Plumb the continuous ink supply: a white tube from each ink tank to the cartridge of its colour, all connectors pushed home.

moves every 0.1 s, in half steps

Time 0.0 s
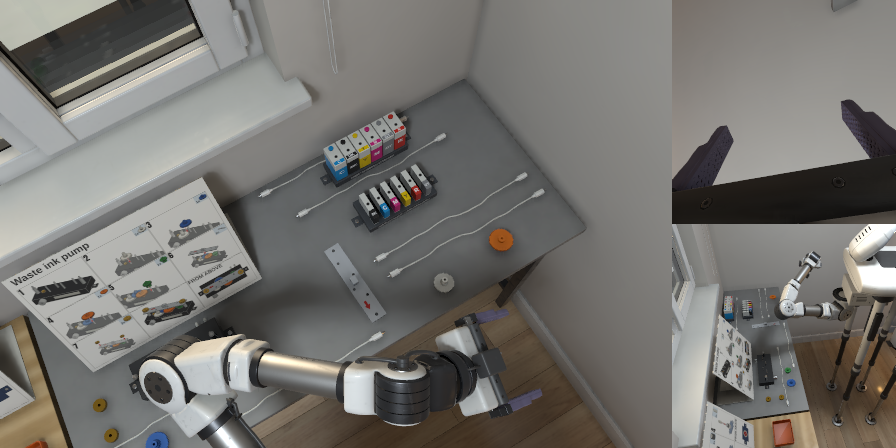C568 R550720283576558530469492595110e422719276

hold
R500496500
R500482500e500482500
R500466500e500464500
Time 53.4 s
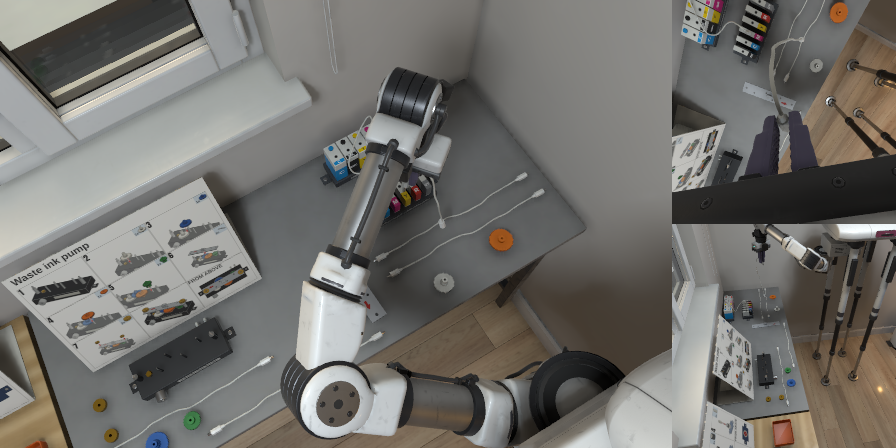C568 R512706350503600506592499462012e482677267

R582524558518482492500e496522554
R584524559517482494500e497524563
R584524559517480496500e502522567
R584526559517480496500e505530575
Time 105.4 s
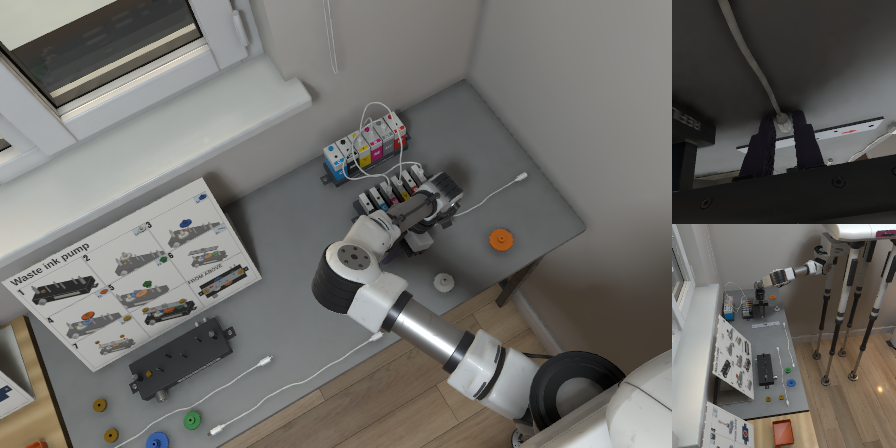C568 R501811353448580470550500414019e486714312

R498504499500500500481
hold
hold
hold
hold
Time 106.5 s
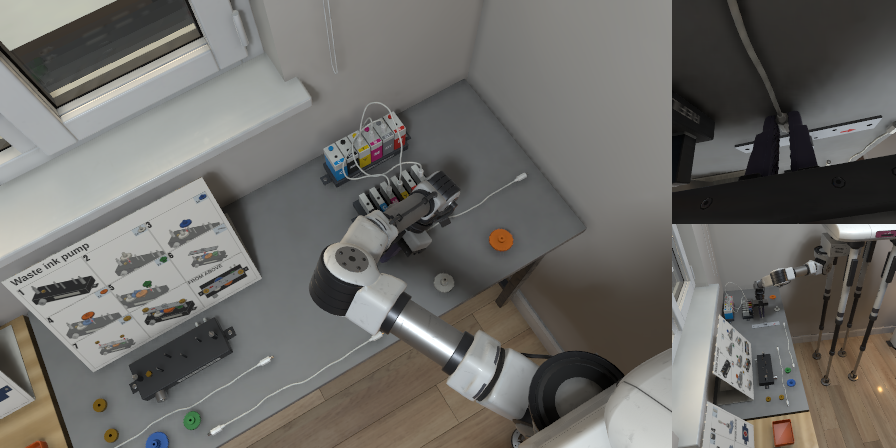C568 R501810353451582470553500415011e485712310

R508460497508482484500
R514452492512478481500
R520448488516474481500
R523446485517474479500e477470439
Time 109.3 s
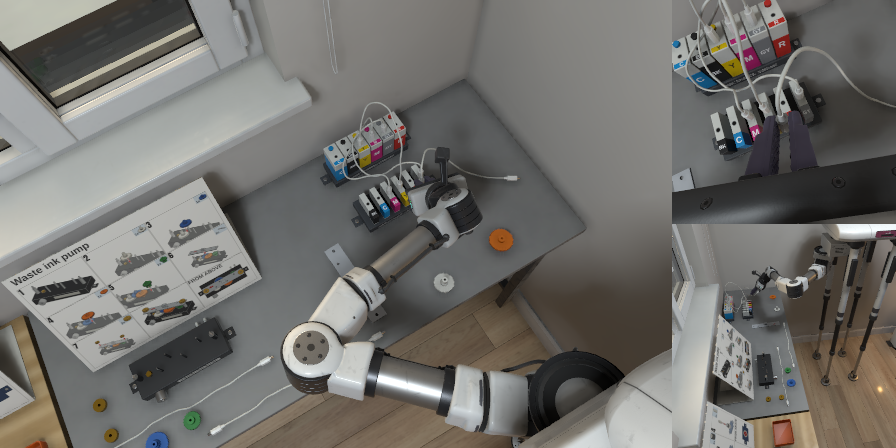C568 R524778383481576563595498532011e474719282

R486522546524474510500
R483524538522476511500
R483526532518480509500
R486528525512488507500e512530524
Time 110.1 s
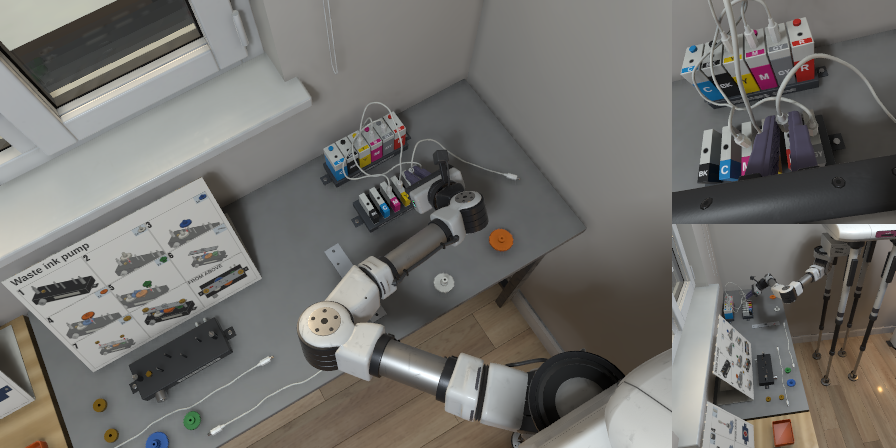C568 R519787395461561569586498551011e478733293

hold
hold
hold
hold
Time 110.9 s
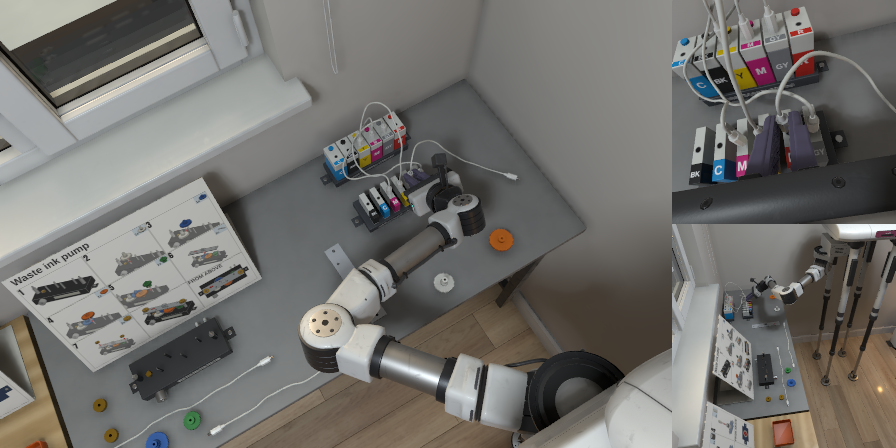C568 R518791395461561569587498550011e478735292

R500516500
R500516500e501502503
R500516500
R501520498498500499500
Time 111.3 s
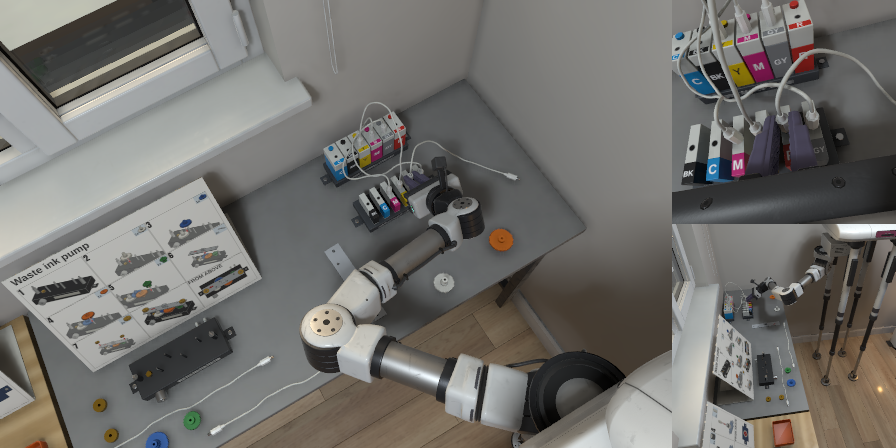C568 R519794395461560570587498550011e478736293

R501522498
R501526498
R501524498494500498500
hold
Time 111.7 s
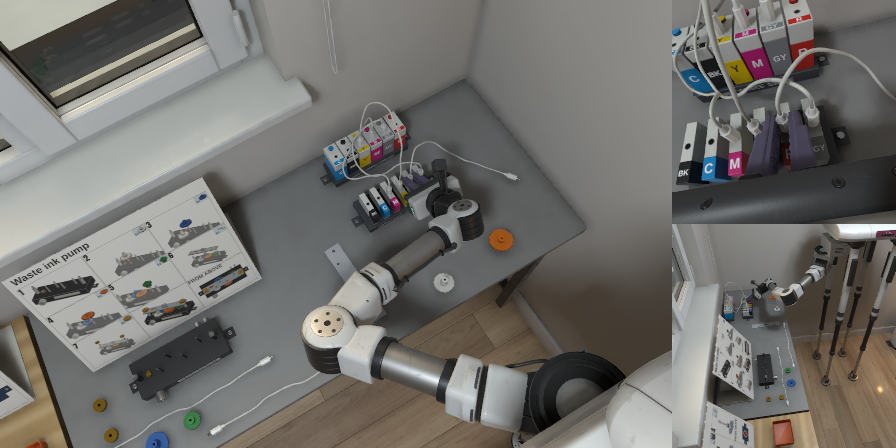C568 R519795395461560570587498550011e479738292

R501510498496500499500
R500504500
R500502500498500499500
hold
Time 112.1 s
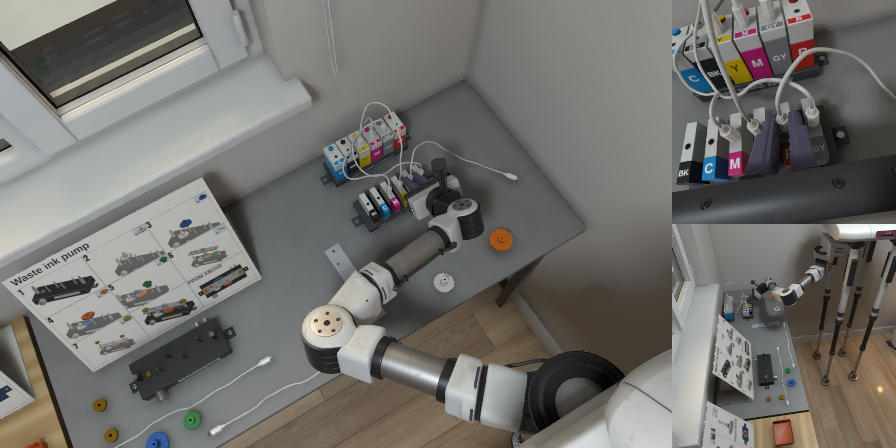C568 R519795395461560570587498550011e478738292

hold
R500502500498500499510
R500502500498500499508
hold
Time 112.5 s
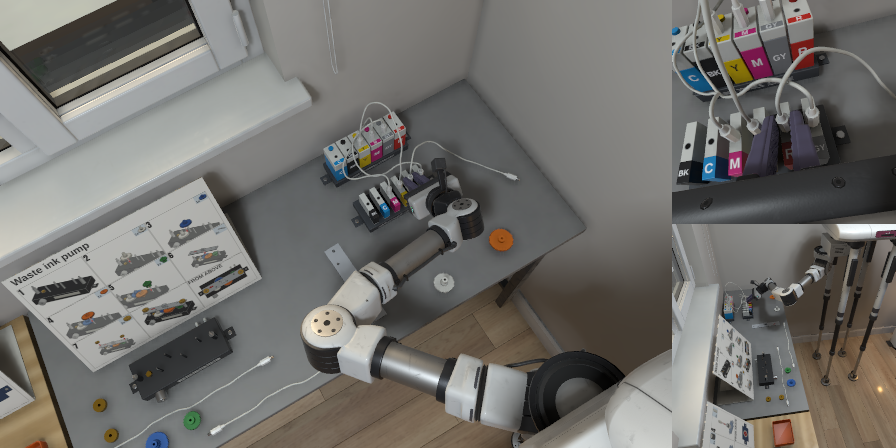C568 R519795395461561569587498550020e478738292

hold
hold
R501496496
R506490491
R511484483
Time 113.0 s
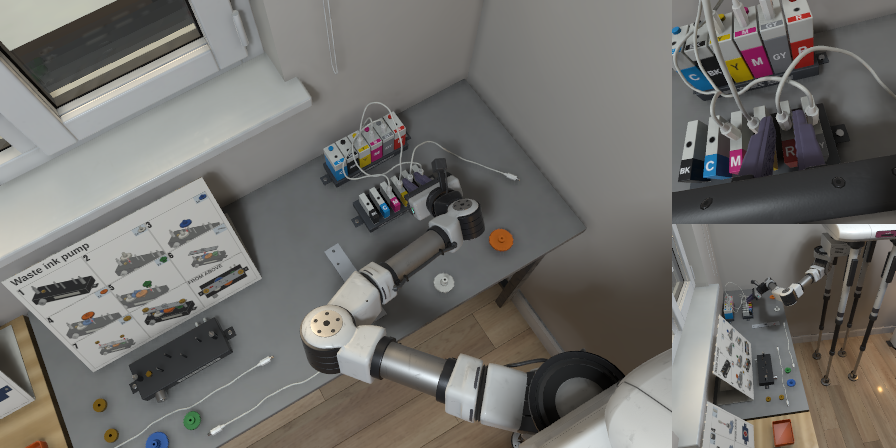C568 R519795394461561569587498550019e478738292

R516478476498498499500e495488496
R522472472493496495500e499482504
R529472470488494493500e501480513
R534474475481490488500
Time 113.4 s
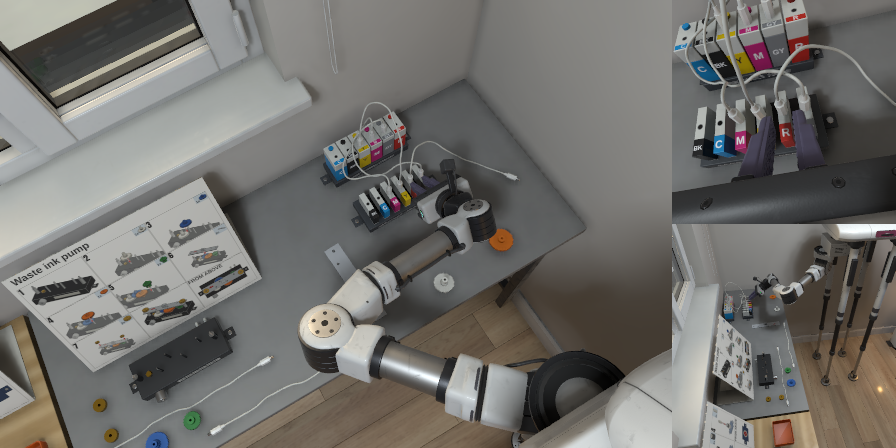C568 R524789388462565566586498552019e478734293

R538478479476488484500
R541480482471488482500
R543480483469488481500e516494541
R543480483471486480500e518492541
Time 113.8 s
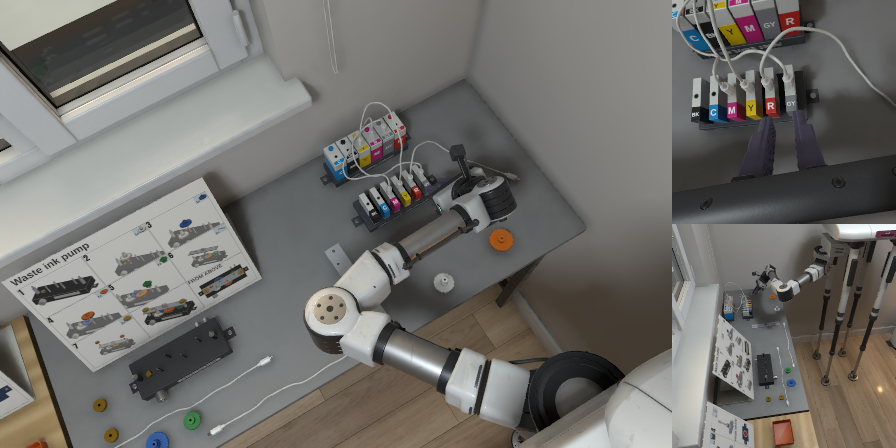C568 R531785384465579551581499558019e481733300

R543480484472486478500e518498537
R542484493472486478500e520502538
R542490502473488476500
R542496512473488476500
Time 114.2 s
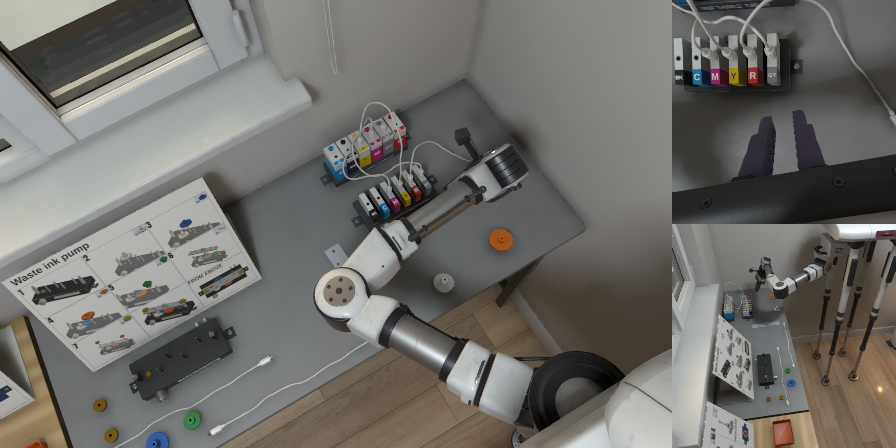C568 R541781382477593527574499567019e485733309

R543500521473486476500
R544502526475486475500
R544502526476486473500
R542502525476488473500
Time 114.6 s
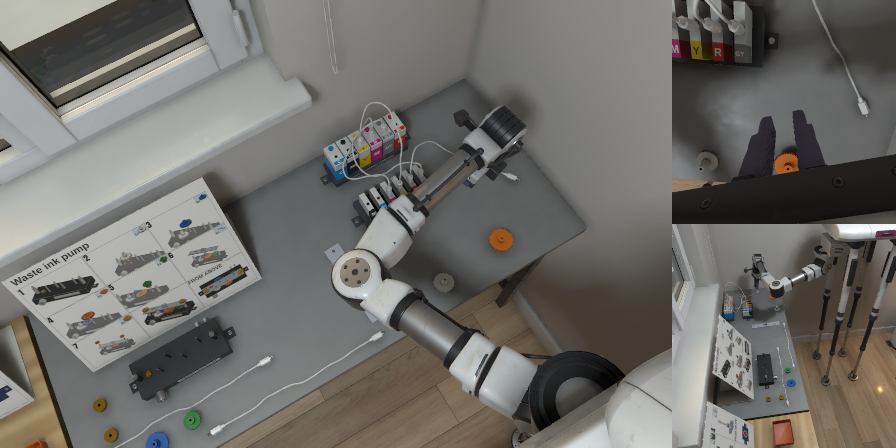C568 R550781387494600507567499574019e493737318

R541502527478488474500e535508537
R543504528478486474500
R541506527479486472500
R537512525479486470500
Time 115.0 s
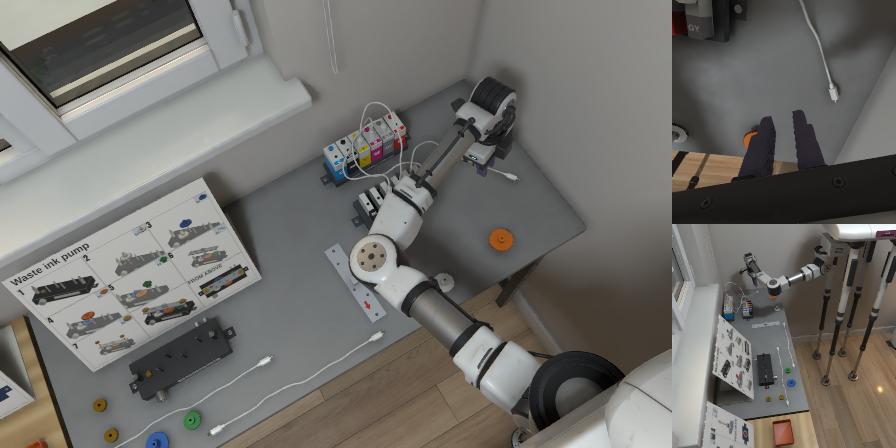C568 R559782393514599491559500580019e500740326

R531518525481486471500
R525528525481488471500
R522534526481488471500
R519538527481486471500
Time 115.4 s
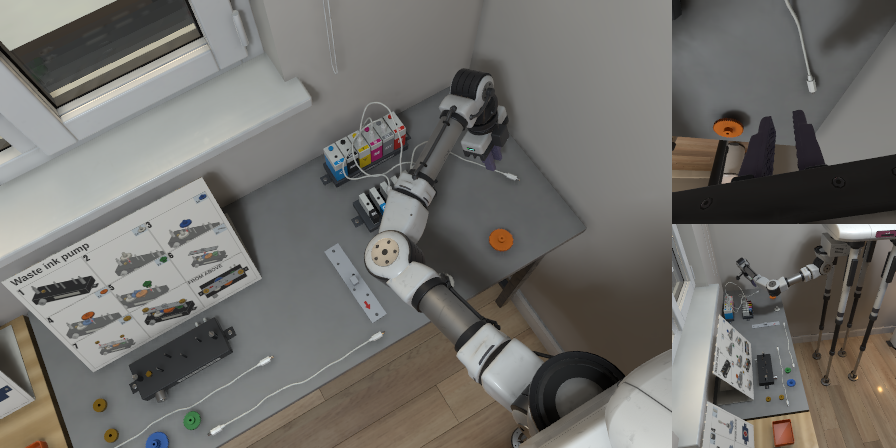C568 R565787399536591479552500586019e507747330

R518538526484486470500
R517540522486488471500
R518538520487488473500
R518534515489490479500
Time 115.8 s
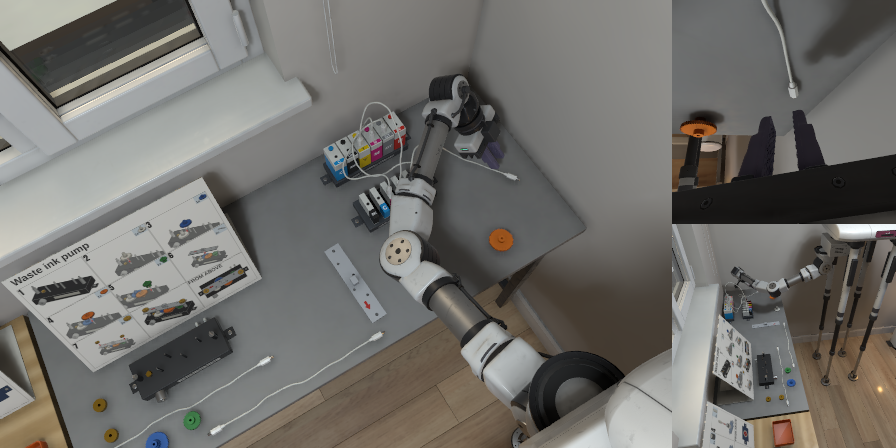C568 R568794403554580473544500590019e514754332

R517526511493492484500
R513518505497496492500
R509510499
R503504499501500498500
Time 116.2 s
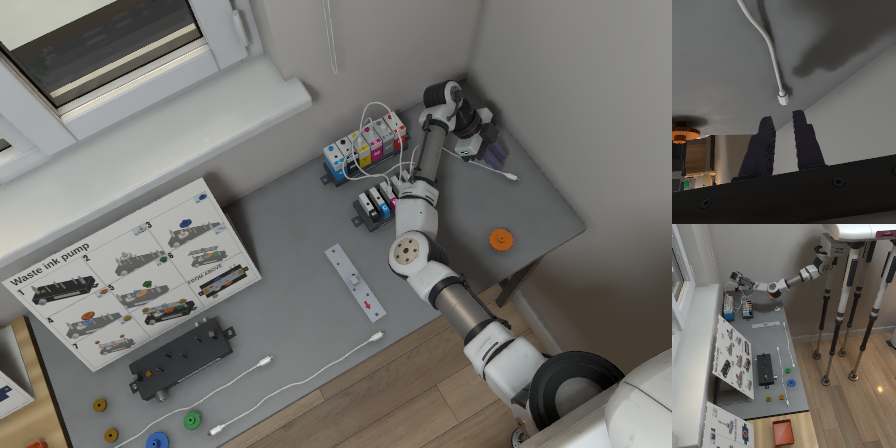C568 R571799405563573472540500592019e517757333

hold
hold
R500500500
R500502500
R505508498e499496504
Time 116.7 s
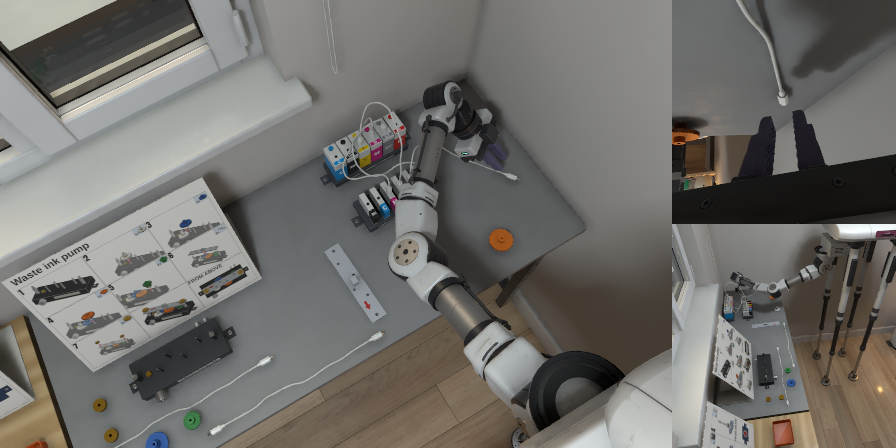C568 R571800405563572473540499592019e517757332

R510516495499502502500
R518528492501506503500
R526538489500508500500
R528538489
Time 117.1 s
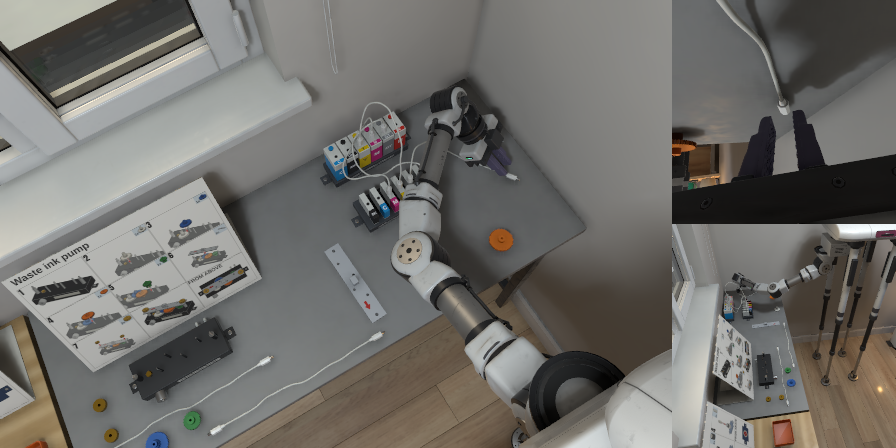C568 R574804404562573471543500590019e519758333

R526534489500502500500
R517524489
R511514494
hold
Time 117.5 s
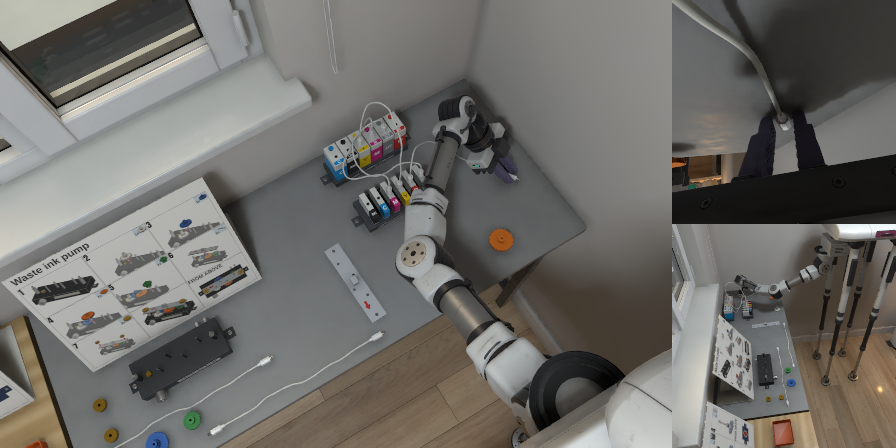C568 R579810402562573470544500590019e521761332

R503504499
R503504499500500500481
hold
hold
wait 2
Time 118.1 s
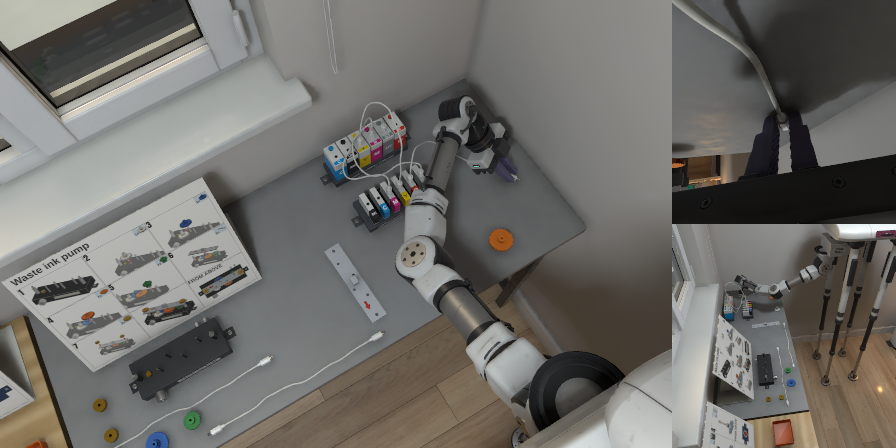C568 R579810402562573470544499590012e521761332

hold
hold
hold
R501498498501500503500
R500488500503500508500
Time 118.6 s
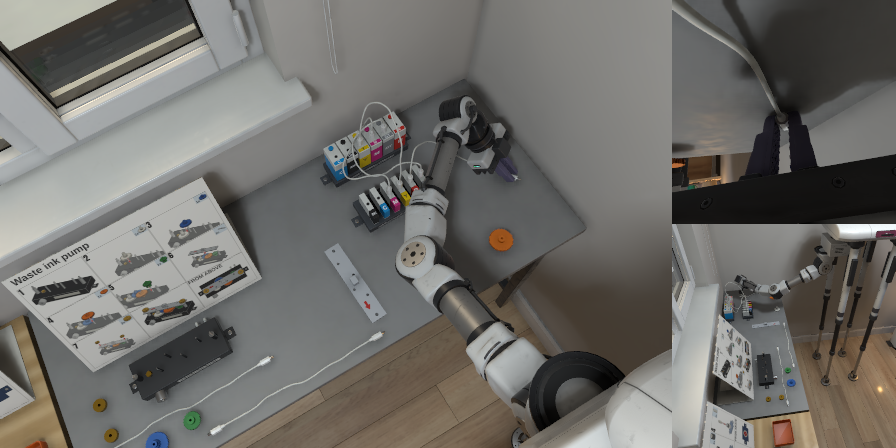C568 R579810402562573470544499590011e520761332

R495470507507498516500
R489452511511496521500
R482438519515494527500e471452508
R476428527515492532500
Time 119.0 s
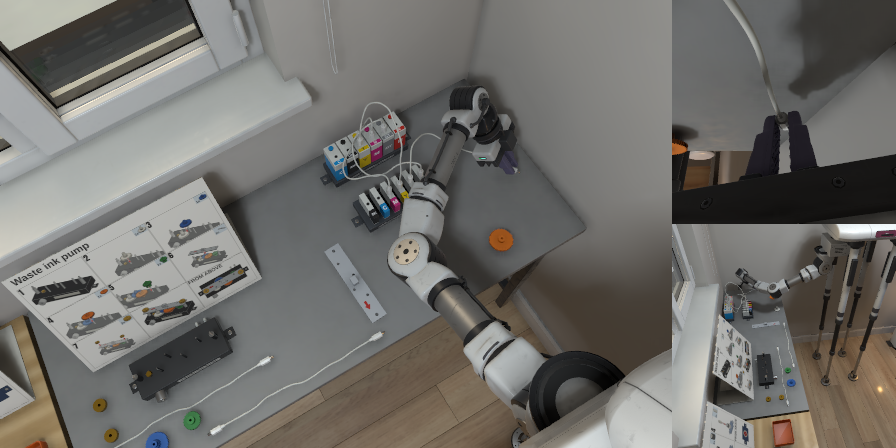C568 R577801404550584478541499591011e516755332

R472424532515492534500
R468428533515492534500
R462432532515492534500
R453438531515492534500
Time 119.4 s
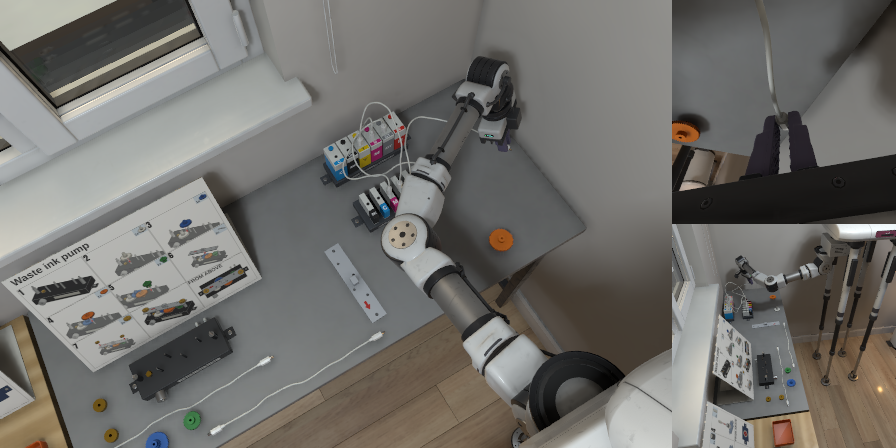C568 R571788409531594488537499593011e513742336

R446444528512492535500e495434513
R440448526512492535500e494432510
R438448527512492535500e497440507
R438450527512492535500
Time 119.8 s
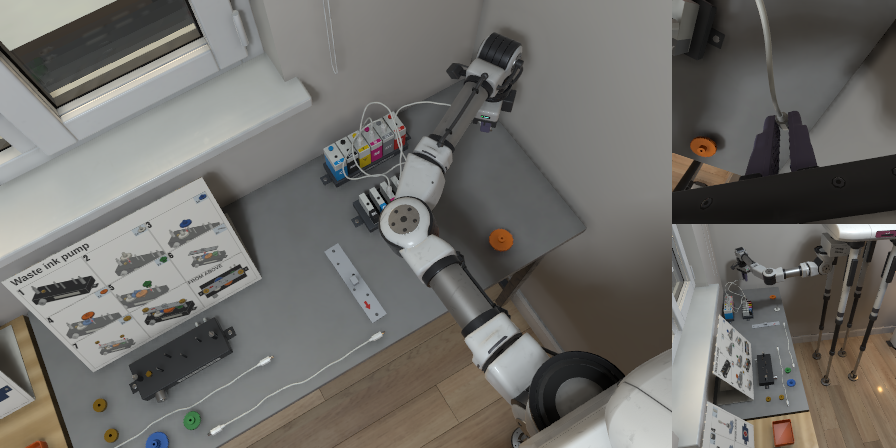C568 R558774416504600500531499595011e512728338

R439452525511492537500
R437456523511492537500
R435468517511494537500
R433480512510494536500
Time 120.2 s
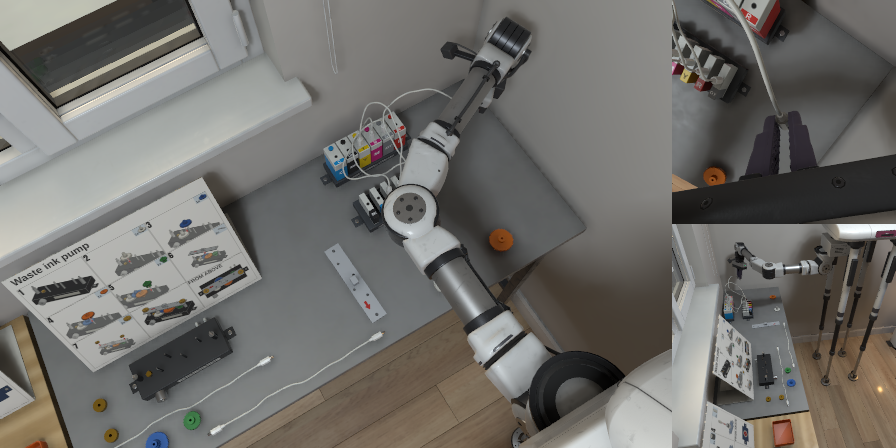C568 R545766421477597507526499597011e513719339

R427494506510492536500e488474491
R425504500510492536500
R423508500510492536500
R426514501508492535500
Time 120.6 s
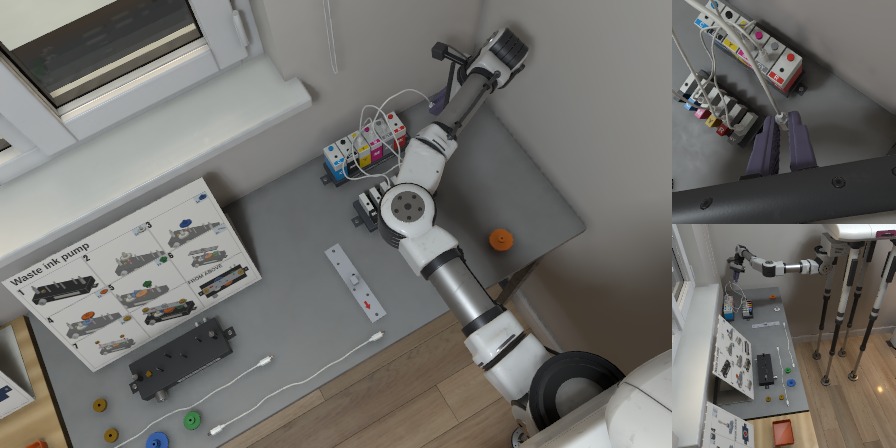C568 R529766421452587511520499598011e510716337

R430518509507492537500
R438524516506492535500
R449528521505494530500e519508512
R460532519504496523500e519510512
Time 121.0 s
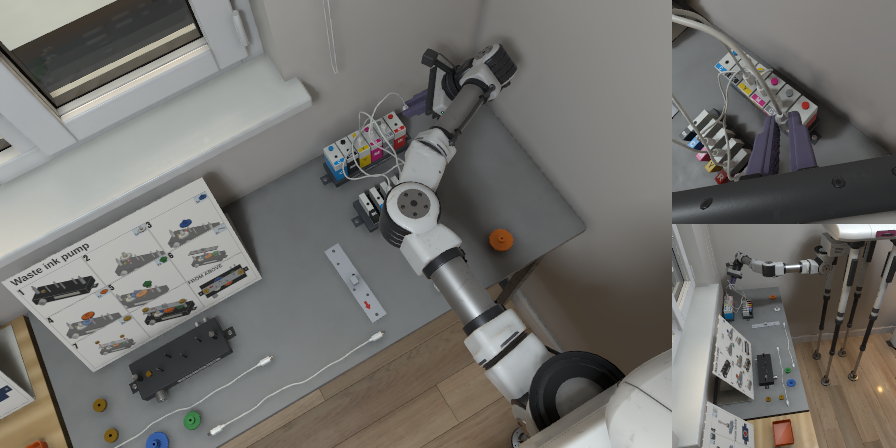C568 R515771424432572511515499599011e512717339

R475532514503498514500
R486528509
R491522505
R497512503500500500500
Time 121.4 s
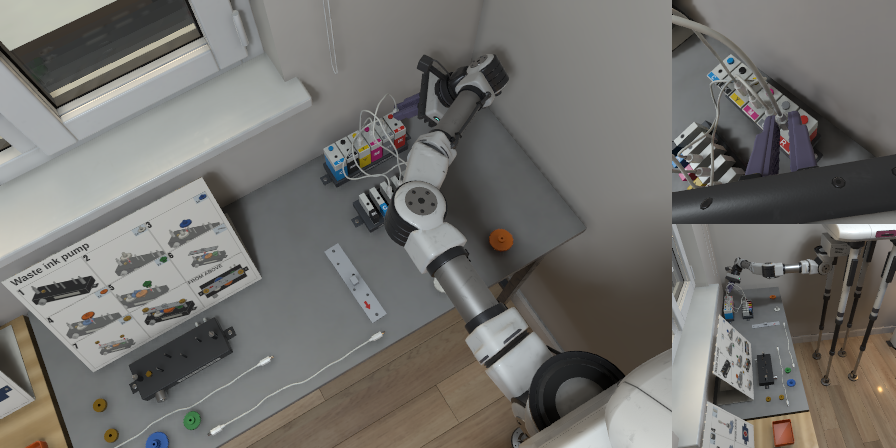C568 R511777426427568511514499599011e514720340

R499506502
hold
hold
hold
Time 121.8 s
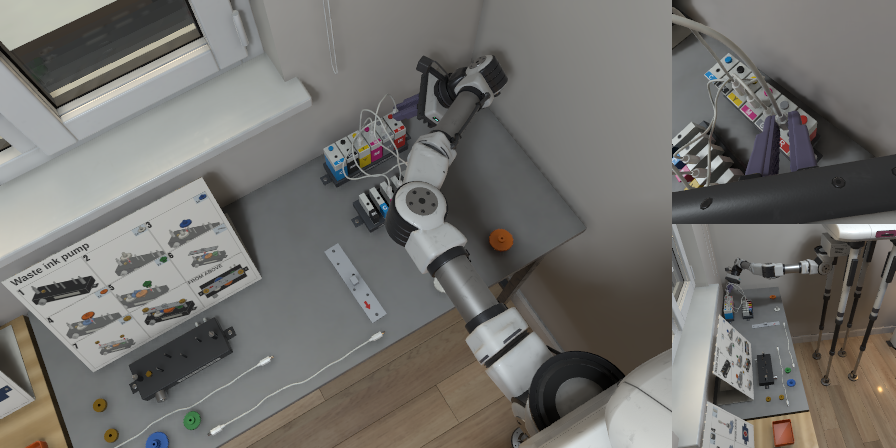C568 R511778426427568511514499599011e515721340

R503514499
R504526500
R503528499
R500522500
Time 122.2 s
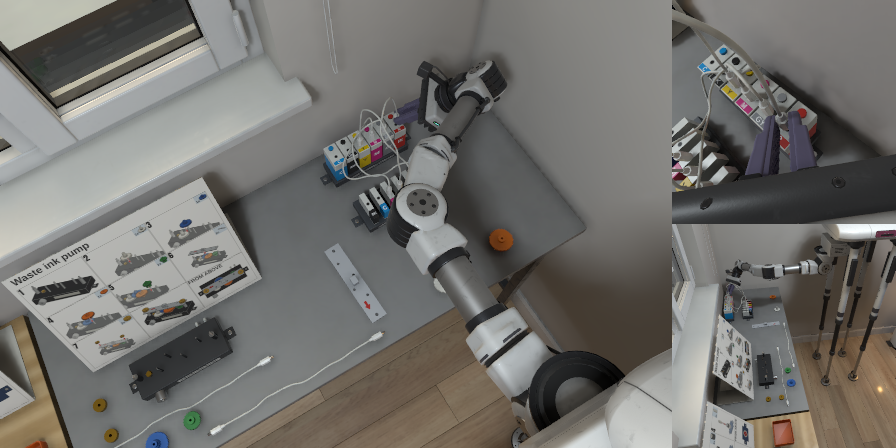C568 R512782426427568511514499599011e515723340

R500516500
R500516500
R501516498
R501518498499502497500
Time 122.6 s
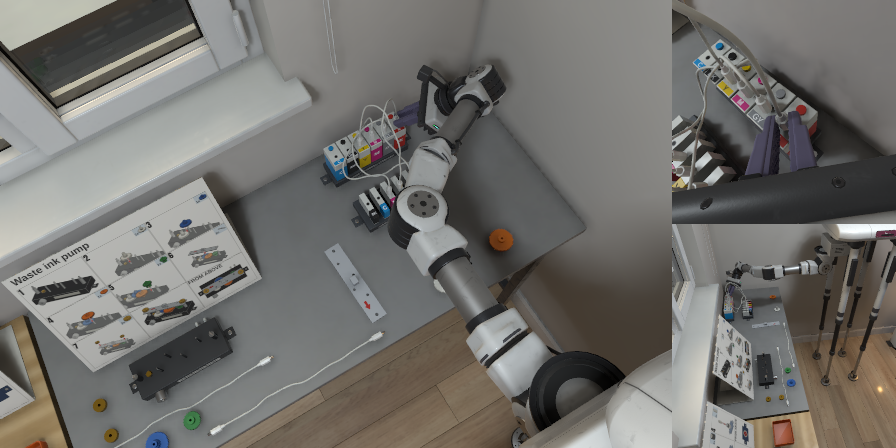C568 R512785426427567511514498599011e516725340

R501522498e501504503
R503524499498500495500
R503522499
hold
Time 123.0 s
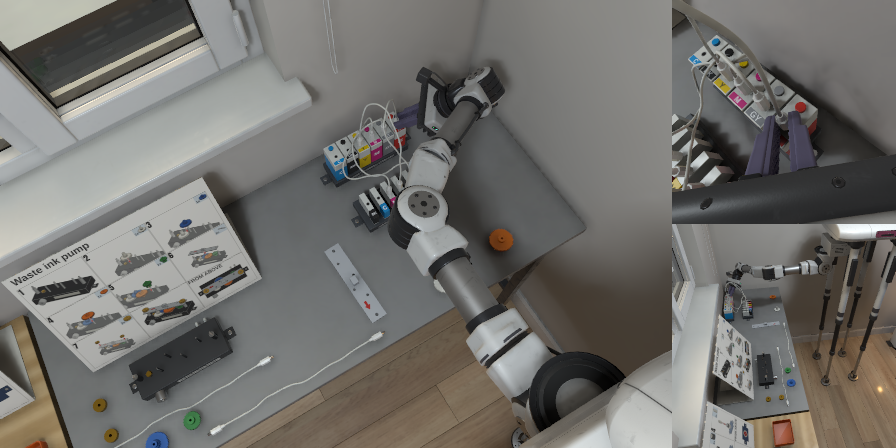C568 R512786426428568511514498599011e516725341

R501506498498500499500
R500500500
hold
hold
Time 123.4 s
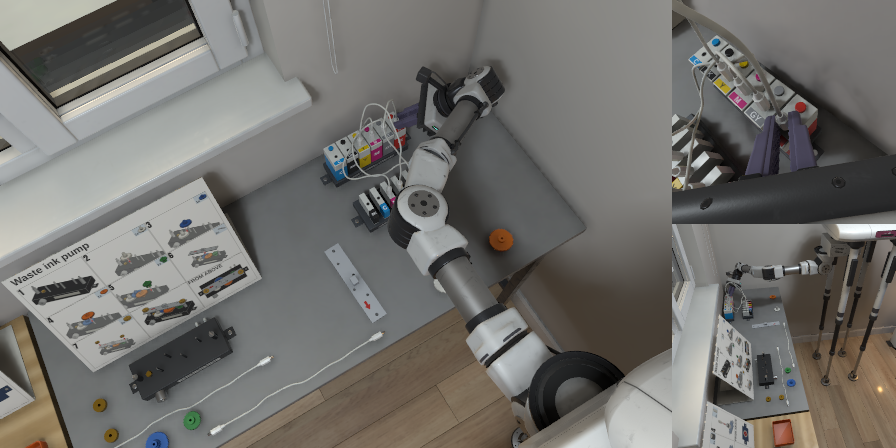C568 R512786426428568511514499599011e516725341

R501500498500500500510
R501500498500500500508
hold
hold
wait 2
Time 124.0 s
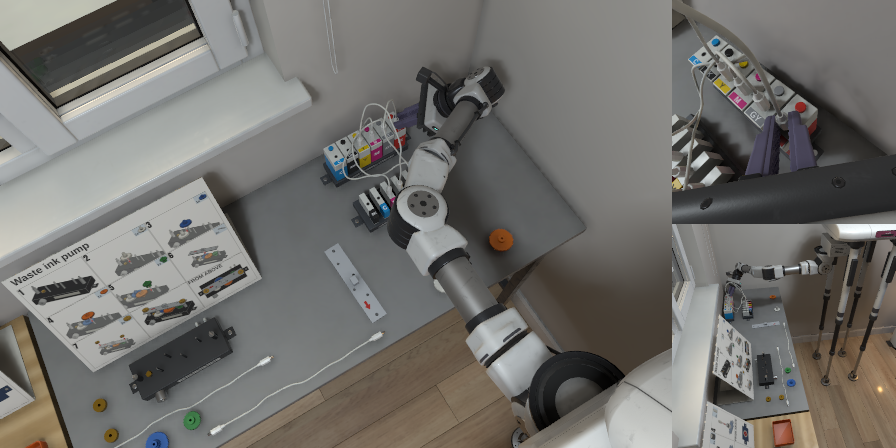C568 R512786426428568511514499599015e515725340

hold
hold
R502496501
R506494500
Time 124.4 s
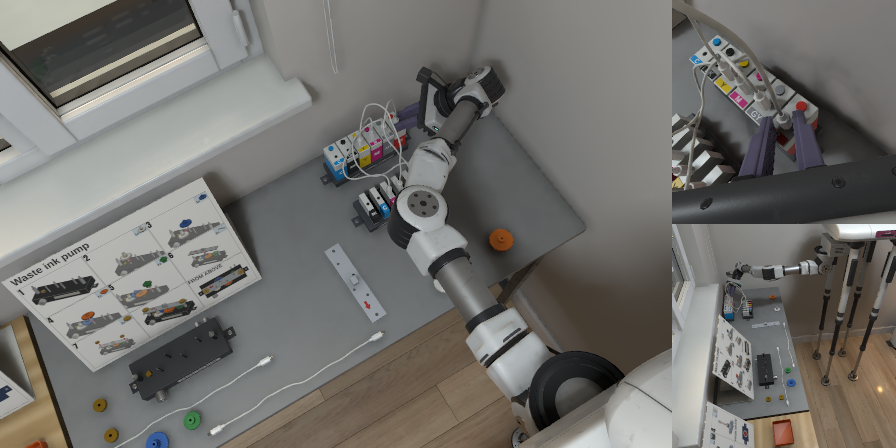C568 R512786426428568511514499599019e516725340

R516486498
R527480496
R542474486500498496500
R555472474499494491500e502482501
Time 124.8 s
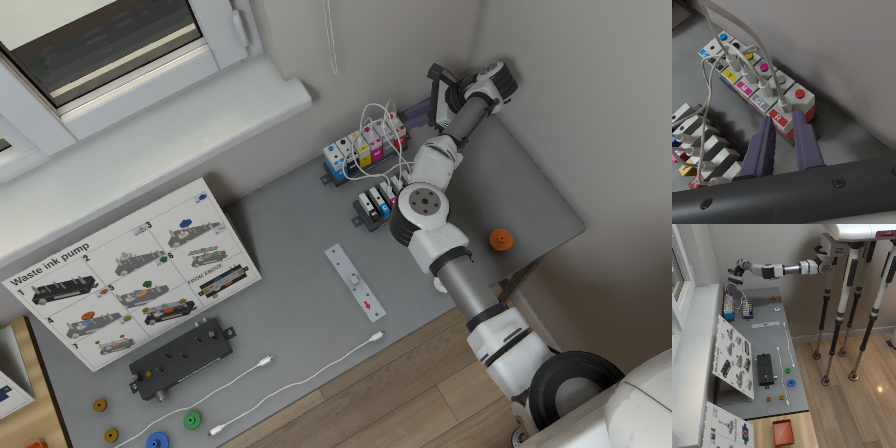C568 R517782425429569511514499599019e516724341

R565472461498492484500e496482499
R575474452497490480500e493476497
R578478443498488473500
R581480437498488471500
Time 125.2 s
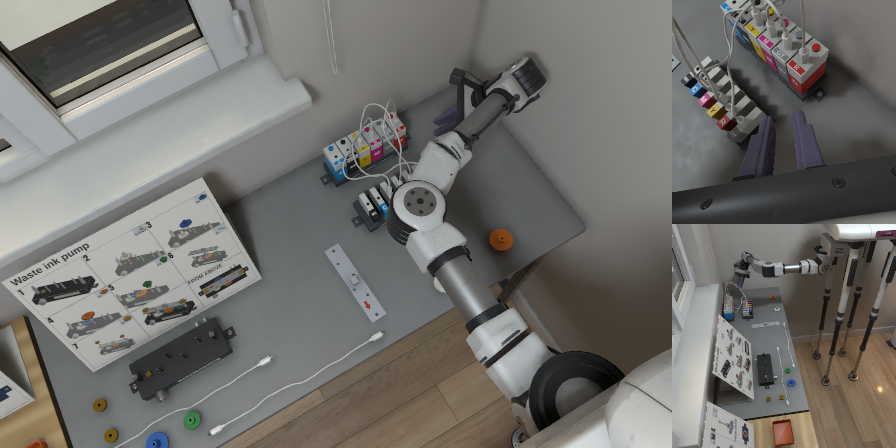C568 R535776413441581505506498600019e515720340

R570482431498486471500e486418486
R553486424496486471500e475396475
R525486413499484470500e447440455
R505496405500486468500e421494439
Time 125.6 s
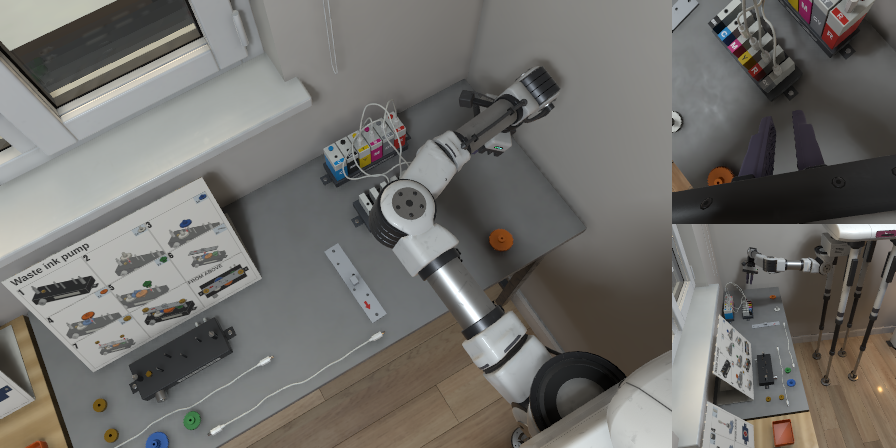C568 R545773397459591500496498600019e508707335

R486500400500486468500e411506424
R477500394499486470500
R475500394501486470500
R473502395502486468500
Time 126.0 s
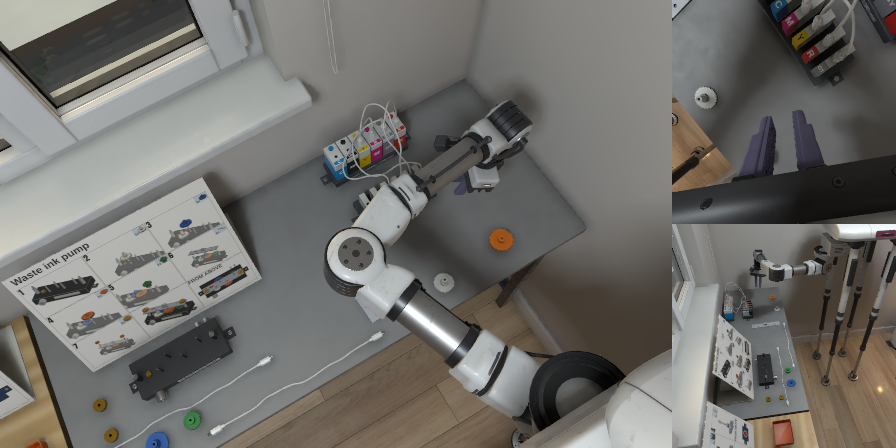C568 R541772377476597499488499599019e490709316

R470504396504486469500e423528378
R464508400504486469500e432530366
R456514405504486469500e440544352
R446524412505486470500
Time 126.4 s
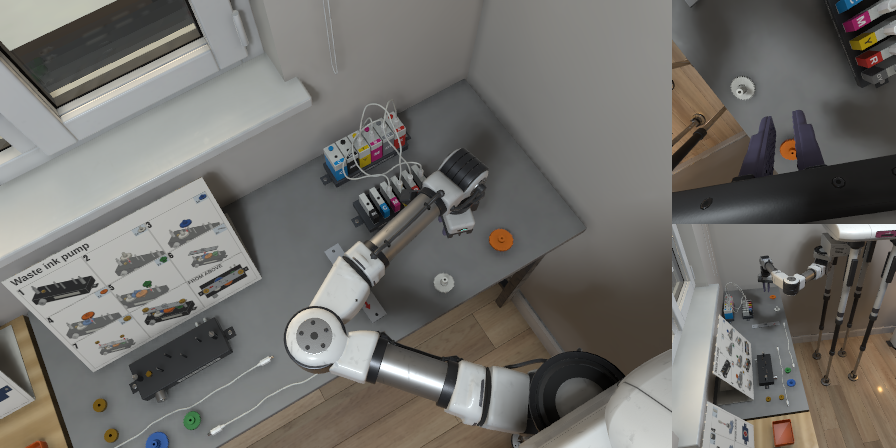C568 R532774354501600502476499597019e475717288

R440530416507488472500
R435534419507488472500e492578334
R434534422507486471500e512580337
R434536422507486471500
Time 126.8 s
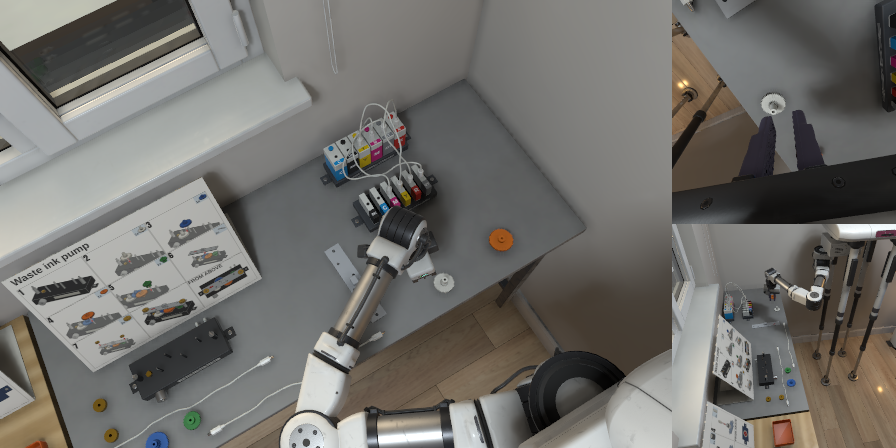C568 R519781337521597509467499594019e473732252

R434536422508488473500
R434534422508488473500
R434534422508488473500
R433534424511486472500
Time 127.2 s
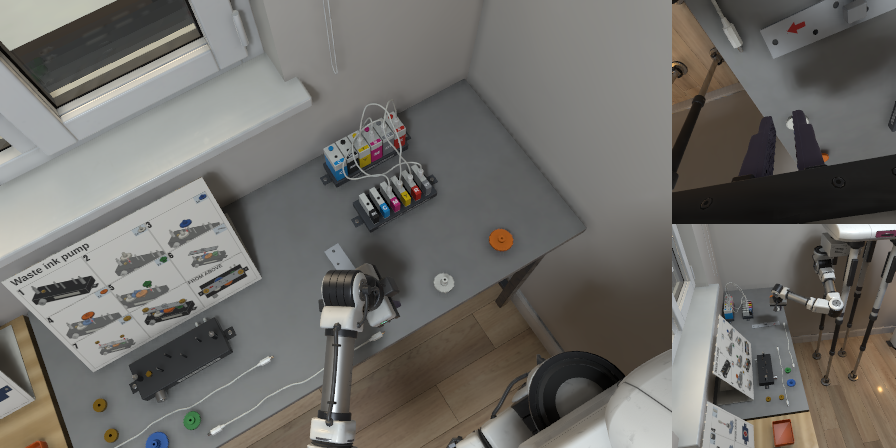C568 R505788321539590519458499591019e485745223

R437536426510488474500e567538412
R440536429511488477500e561530432
R451532440510490480500
R464528456508492484500
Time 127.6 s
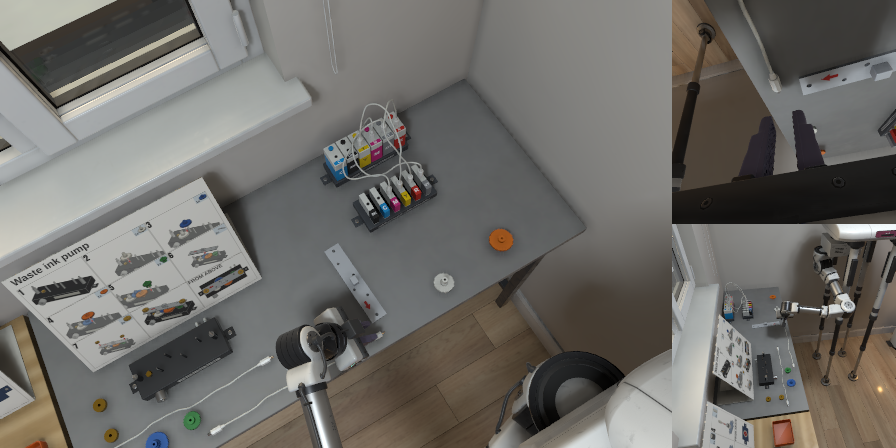C568 R493795307551581530451499587019e499752207

R481524473504496491500
R494516489501498496500
R501508498
hold
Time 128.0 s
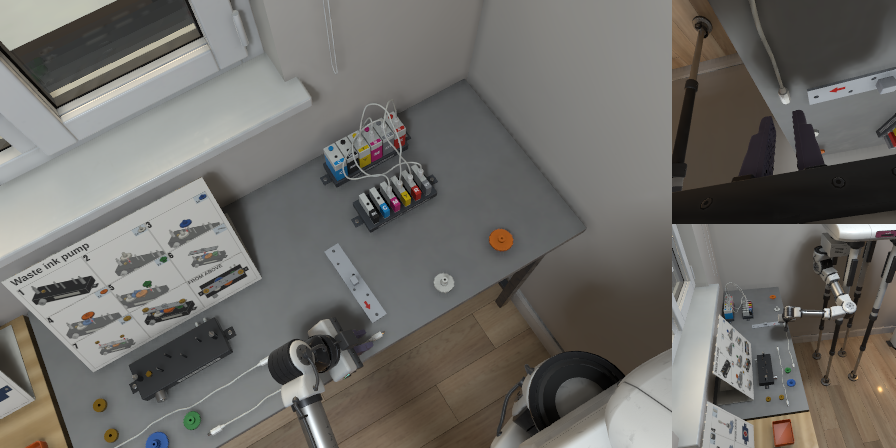C568 R492798304553578532449499586019e502755205

hold
hold
R503508503
R506518507
R512532509
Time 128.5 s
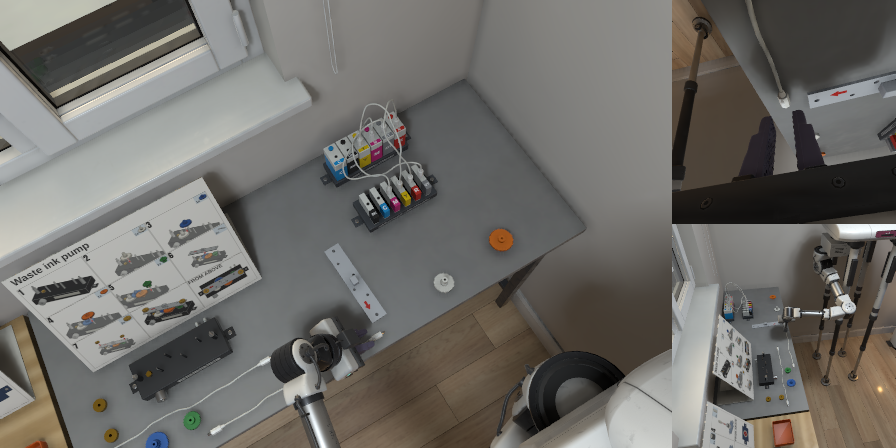C568 R492800305553579532449499586019e502756206

R516540513
R520542514500502500500
R521538512
R516526508
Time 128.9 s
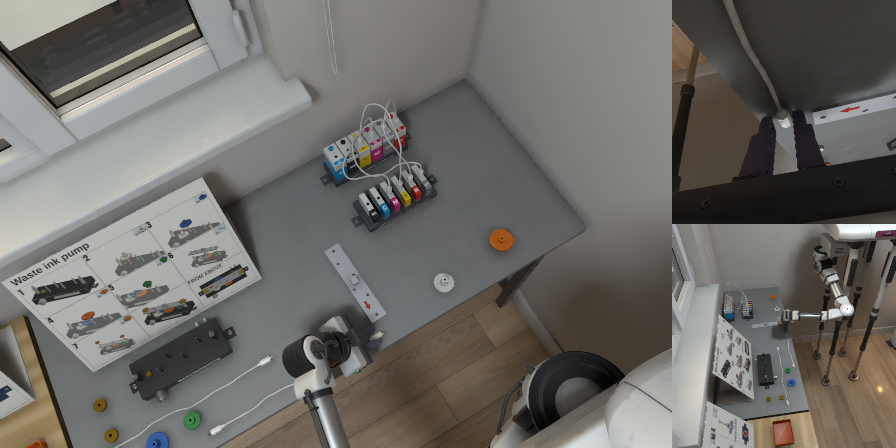C568 R497809308553578532450499587019e503761208

R509514506
R504506501
hold
R502502501498500499481
hold
